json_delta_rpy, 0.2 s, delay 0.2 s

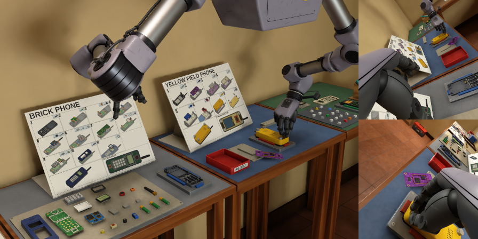R 183 -370 56, 1 0 -100, -11 99 0, 5, tips 15 35 124, 21 55 126, 5 56 125, -12 43 56, -28 40 51. L 319 280 293, 0 -17 -99, -18 97 -17, 96, tips 15 12 123, 26 -105 124, 5 -106 125, -16 -106 122, -40 -102 103. Base. Camera -834 987 767, 73 -58 -36, -63 -78 -3

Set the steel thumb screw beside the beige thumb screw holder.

{"right": {"position": {"x": -0.1, "y": -0.6, "z": -0.4}, "rotation": {"roll": 0.1, "pitch": -0.1, "yaw": 24.1}, "grip": 0.00}}
